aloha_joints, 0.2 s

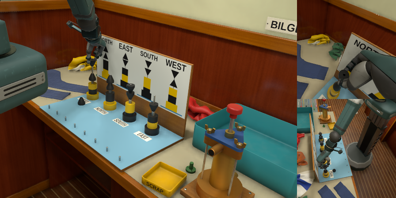R joints -17 69 68 2 31, 757 246 1014, 5 34 -94, 99 -13 0, 14, tips 15 26 125, 15 65 125, 7 45 63. Torso joints 868. Camera -267 -483 1400, 83 37 -41, 43 -90 6
[-0.297, 1.205, 1.184, 0.029, 0.547, 0.15, 0.015, 0.026, 0.125, 0.015, 0.065, 0.125, 0.007, 0.045, 0.063, 0.868]

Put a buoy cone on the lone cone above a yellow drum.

[-0.298, 1.236, 1.167, 0.008, 0.546, 0.00, 0.016, 0.038, 0.122, 0.017, 0.054, 0.123, 0.007, 0.045, 0.063, 0.868]
